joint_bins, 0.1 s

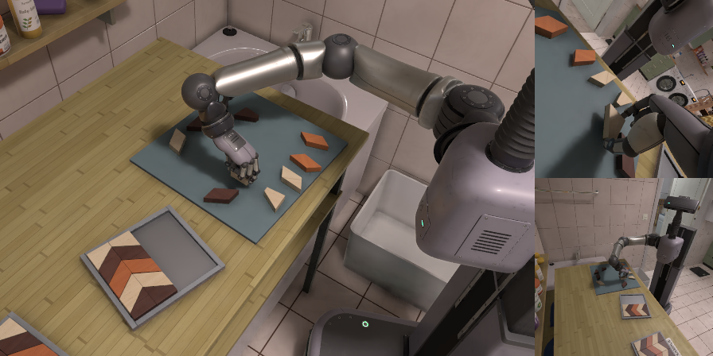R joints 88 36 87 74 -58 -102 -115, 466 -118 846, 0 0 -100, -91 42 0, 26, tips 13 12 104, 13 63 105, 5 37 58, -9 34 52. Torso joints 686. Base. Camera 350 564 1618, 6 -66 -75, -98 -18 8

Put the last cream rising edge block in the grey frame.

128 125 129 121 132 132 138 35 128 128 128 128 128 128 128 128 128 128 128 128 128 128 128 128
